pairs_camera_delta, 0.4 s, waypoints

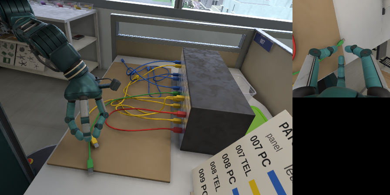R -152 96 473, 10 100 0, -71 7 -70, 25, tips 0 -21 152, 17 10 152, -18 11 152. Base. Camera 442, 7 -82 -57

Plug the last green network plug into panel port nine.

position x=+3 y=+68 z=+1 rotation rx=+0.6 ry=-1.3 rz=-0.6 thumb thumb_x=+0 thumb_y=+0 thumb_z=+0 index index_x=+0 index_y=+0 index_z=+0 middle middle_x=+0 middle_y=+0 middle_z=+0 | base forward=+0 left=+0 turn_left=+0.0
